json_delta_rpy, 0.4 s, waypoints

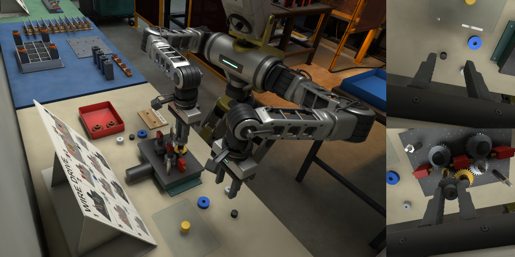R 420 108 969, 0 -1 -100, -14 -99 1, 21. L 461 338 982, 0 0 -100, -14 -99 0, 44. Base. Camera 857 584 1517, -56 -55 -62, -75 65 10

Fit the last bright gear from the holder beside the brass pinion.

{"right": {"position": {"x": 5.0, "y": 9.8, "z": -23.1}, "rotation": {"roll": 0.0, "pitch": -0.7, "yaw": -0.1}, "grip": 0.00}, "left": {"position": {"x": 0.2, "y": -0.6, "z": 0.8}, "rotation": {"roll": -0.1, "pitch": 0.3, "yaw": -0.1}}}
